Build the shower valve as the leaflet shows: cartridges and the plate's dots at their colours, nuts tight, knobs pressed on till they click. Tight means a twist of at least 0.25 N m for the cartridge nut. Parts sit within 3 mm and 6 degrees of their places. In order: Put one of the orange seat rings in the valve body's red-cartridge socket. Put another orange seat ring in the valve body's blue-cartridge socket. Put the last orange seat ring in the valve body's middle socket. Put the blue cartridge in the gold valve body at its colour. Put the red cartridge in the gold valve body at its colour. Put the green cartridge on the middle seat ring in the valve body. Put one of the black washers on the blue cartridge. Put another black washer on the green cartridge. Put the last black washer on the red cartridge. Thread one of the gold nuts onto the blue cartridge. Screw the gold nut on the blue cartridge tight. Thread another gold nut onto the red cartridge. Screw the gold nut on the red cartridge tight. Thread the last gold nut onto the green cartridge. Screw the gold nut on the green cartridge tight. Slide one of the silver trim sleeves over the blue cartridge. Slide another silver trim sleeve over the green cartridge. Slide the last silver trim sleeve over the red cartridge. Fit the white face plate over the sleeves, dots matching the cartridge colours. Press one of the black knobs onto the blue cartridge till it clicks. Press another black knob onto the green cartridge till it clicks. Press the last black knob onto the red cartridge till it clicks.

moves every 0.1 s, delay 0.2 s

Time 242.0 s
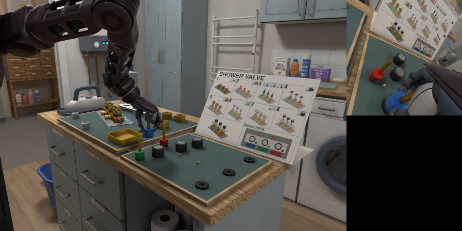C515 R476568462501600499597500524025t513521604i519559605m505559605r492535547l482535542e470481406

R472497553501483500500
R472497554501483500500
R471497554500484500500
R472497553500484500500
R472497553500483500500
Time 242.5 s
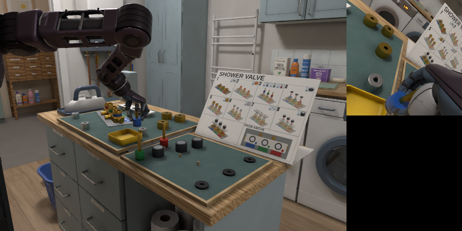C515 R463566489501600500586500551025t513521604i519559605m505559605r492535547l482535542e475491426

R472497553501483500500
R472496553501483500500
R472496553500484500500
R472496553500484500500
R471497553501483500500
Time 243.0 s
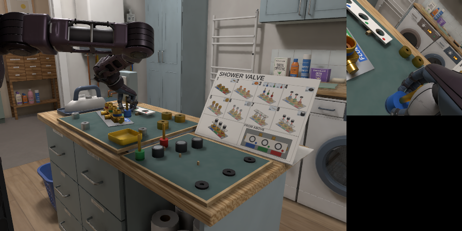C515 R449565516501600499568500573025t513521604i519559605m505559605r492535547l482535542e473499448

R472497551501483500500e486507538
R473496550501484500500
R477496543501487500500
R483497532501490500500
R490498518500494500500
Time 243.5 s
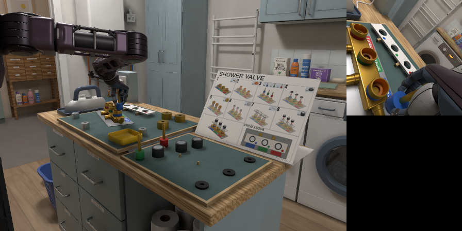C515 R436564541500600500546500589025t513521604i519559605m505559605r492535547l482535542e466503467

R496498507501497500500
R499499501
hold
hold
hold
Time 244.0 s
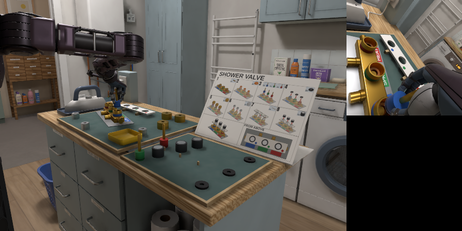C515 R434564546500600500541500591025t513521604i519559605m505559605r492535547l482535542e464504471

hold
R499499498
R499499497
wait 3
R499505500
R498511500499500500500
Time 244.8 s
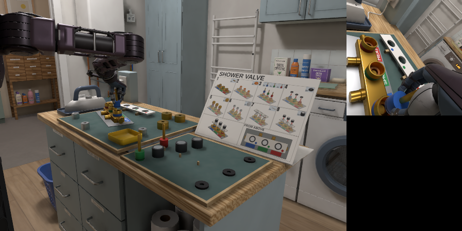C515 R434564545500600500541500591025t513521604i519559605m505559605r492535547l482535542e464504470

R498514500
R498513500
R499513499
R499512499t500509498i500495499m500496499
R499508499t500503500i500498500m500499500
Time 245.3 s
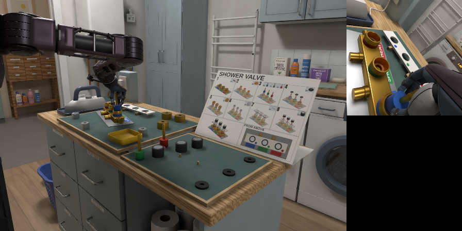C515 R433570546500600499541501591025t513521604i519559605m505559605r492535547l482535542e463506472

Rt500499500i500501500m500501500
Rt500497500i500503500m500503500
Rt500495500i500505500m500505500
Rt500492500i500508500m500508500r500500503l500499503
Rt500494500i500505500m500505500r500499503l500499502
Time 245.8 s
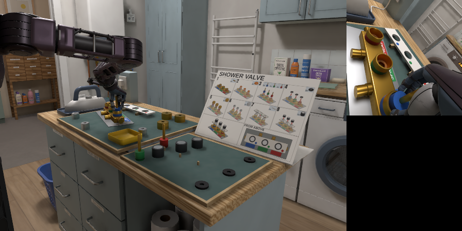C515 R433572546500600499541501591031t513518604i520562605m505562605r492535547l482535542e462507472

Rr500499506l501498505
Rt500499500r500500504l500499502
Rr500500503l501498503
Rr500500502l500499502
hold
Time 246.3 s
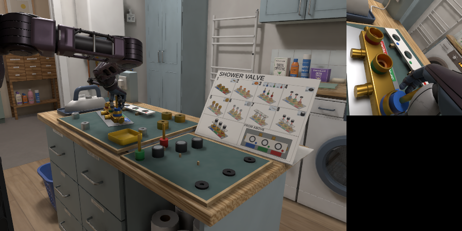C515 R433572546500600499541501591042t512512605i520567605m505567605r492535553l482533547e462507472

Rr499500502
Rl500500501
R499494499
R499484499r500499501l500500501
R502470497
R505456493
R512452483t500499500i500501500m500501500
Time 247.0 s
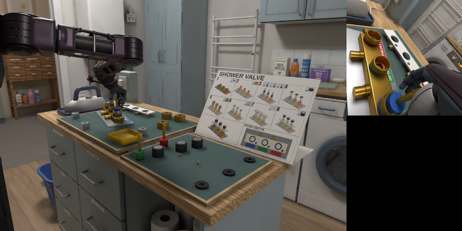C515 R434566545500600499541500591042t512512605i520567605m505567605r491534556l482532550e463505471

R520457472
R528469463500501500500
R533483457500502500500
R535494454500502500500
R536500453499502500500
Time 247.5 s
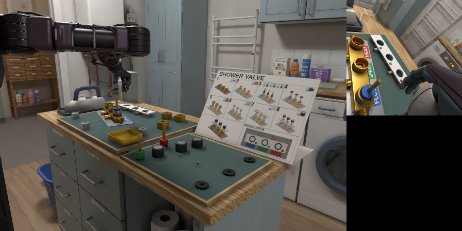C515 R445549531500600500542500591044t512511605i520567605m505568605r491533556l482532550e472497453

R535502453
R536503453499502500500e503491442
R536502453500502500500e498492440
R536502454
R536503453500502500500
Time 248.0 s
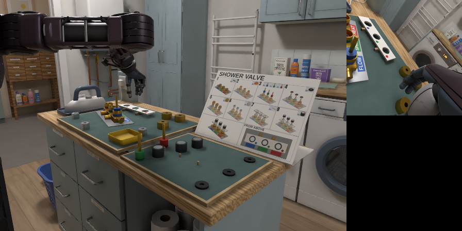C515 R463549508500600500545500589044t512511605i520567605m505568605r491533556l482532550e475492424

R536503454
R536503454500502500500e484488454
R536503455e483490460
R534510457499502500500
R529521464
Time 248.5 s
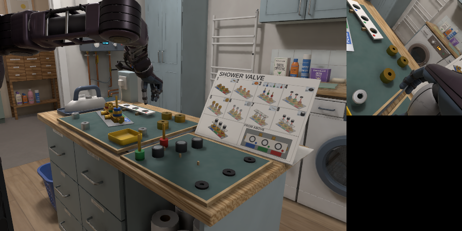C515 R482551485500600500547500588044t512511605i520567605m505568605r491533556l482532550e468486400

R519529475
R509527488
R502519497
R499509501
hold
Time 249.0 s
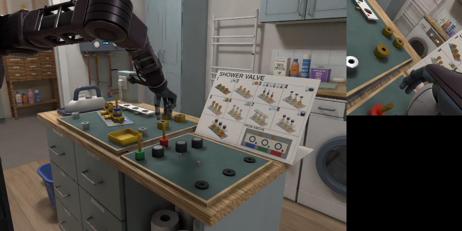C515 R491562473500600500548501588044t512511605i520567605m505568605r491533556l482532550e466486395

hold
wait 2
R499500502
R499500503
hold
hold
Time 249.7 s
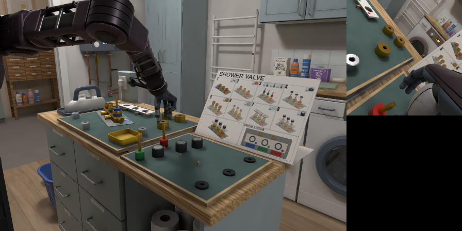C515 R491563474500600499548501588044t512511605i520567605m505568605r491533556l482532550e466487396

hold
R499508500501501500500
R499517499
R499525500
R499528501e504519505
R499530501
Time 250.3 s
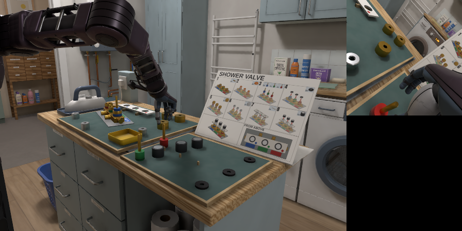C515 R491567473500600500549500587044t512511605i520567605m505568605r491533556l482532550e467490397

R499529501
R499526500
R499520500
R499512501
hold
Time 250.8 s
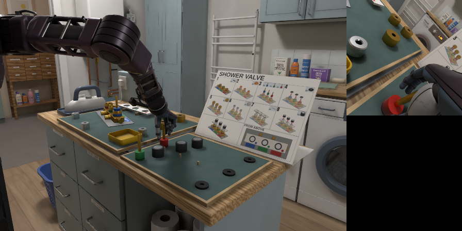C515 R491581474500600500549500587044t512511605i520567605m505568605r491533556l482532550e468500399

hold
R498499500t500506500i500494500m500494500
Rt500512500i500488500m500488500
Rt500512500
Rt500504500i500498500m500499500r500500499
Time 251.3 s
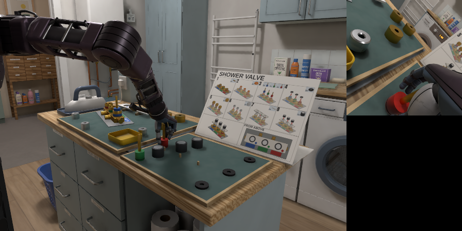C515 R491583474500600500549500587039t512513605i520565605m505565605r491533556l482532550e468501400

Rt501507498i499499499m500499499r500500498l501501499
Rt501512497i499497499m500496498r500500497l501501498
Ri499495499
Rt501511497i500492498m500492498r500500497l501500498
Rl500500498
